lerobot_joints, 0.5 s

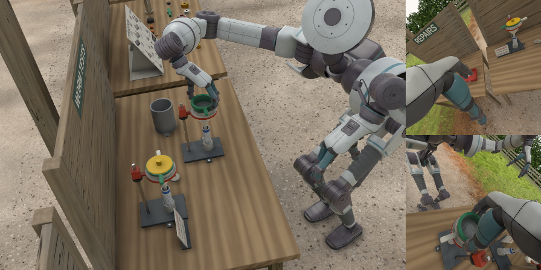R joints 135 57 -79 104 132 -91 -63, 625 -213 271, 0 -2 -100, -44 90 -2, 89, tips 21 1 154, 33 110 155, 9 111 155. L joints 53 94 24 130 95 -89 41, 519 402 367, 0 0 -100, -100 0 0, 119, tips 21 14 152, 30 -130 154, 6 -130 154. Torso joints 271. Base. Camera 1152 955 1219, -30 -69 -66, -87 48 -10
{"right_j1.pos": 135.0, "right_j2.pos": 57.1, "right_j3.pos": -79.2, "right_j4.pos": 103.6, "right_j5.pos": 131.8, "right_j6.pos": -91.1, "right_j7.pos": -62.6, "right_grip.pos": 75, "right_thumb_x.pos": 21.3, "right_thumb_y.pos": 1.3, "right_thumb_z.pos": 153.7, "right_index_x.pos": 33.4, "right_index_y.pos": 110.4, "right_index_z.pos": 155.2, "right_middle_x.pos": 8.8, "right_middle_y.pos": 110.6, "right_middle_z.pos": 154.6, "left_j1.pos": 52.7, "left_j2.pos": 94.4, "left_j3.pos": 23.6, "left_j4.pos": 129.6, "left_j5.pos": 94.9, "left_j6.pos": -89.3, "left_j7.pos": 41.3, "left_grip.pos": 100, "left_thumb_x.pos": 21.4, "left_thumb_y.pos": 13.5, "left_thumb_z.pos": 151.9, "left_index_x.pos": 29.9, "left_index_y.pos": -129.6, "left_index_z.pos": 153.6, "left_middle_x.pos": 5.8, "left_middle_y.pos": -130.1, "left_middle_z.pos": 154.5, "t1.pos": 270.8, "forward.pos": 0.0, "left.pos": 0.0, "turn_left.pos": 0.0}

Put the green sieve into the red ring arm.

{"right_j1.pos": 134.0, "right_j2.pos": 57.4, "right_j3.pos": -79.2, "right_j4.pos": 104.1, "right_j5.pos": 131.2, "right_j6.pos": -90.4, "right_j7.pos": -63.0, "right_grip.pos": 62, "right_thumb_x.pos": 21.4, "right_thumb_y.pos": 14.6, "right_thumb_z.pos": 154.4, "right_index_x.pos": 33.1, "right_index_y.pos": 103.7, "right_index_z.pos": 155.2, "right_middle_x.pos": 8.8, "right_middle_y.pos": 104.4, "right_middle_z.pos": 154.0, "left_j1.pos": 52.7, "left_j2.pos": 94.4, "left_j3.pos": 23.6, "left_j4.pos": 129.6, "left_j5.pos": 94.9, "left_j6.pos": -89.3, "left_j7.pos": 41.3, "left_grip.pos": 100, "left_thumb_x.pos": 21.4, "left_thumb_y.pos": 13.5, "left_thumb_z.pos": 151.9, "left_index_x.pos": 29.9, "left_index_y.pos": -129.6, "left_index_z.pos": 153.6, "left_middle_x.pos": 5.8, "left_middle_y.pos": -130.1, "left_middle_z.pos": 154.5, "t1.pos": 270.8, "forward.pos": 0.2, "left.pos": 0.0, "turn_left.pos": 0.0}
